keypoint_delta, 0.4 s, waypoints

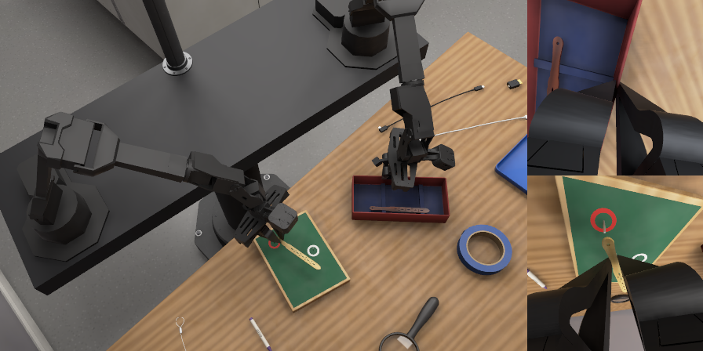R -73 1077 411, 37 89 -28, 60 0 80, 8. L 185 1102 570, -22 98 2, 8 0 100, 2. Camera 1147, -9 88 47, 99 10 0

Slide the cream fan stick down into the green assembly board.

R501505500503500503497500495 L500500500500500495501500504
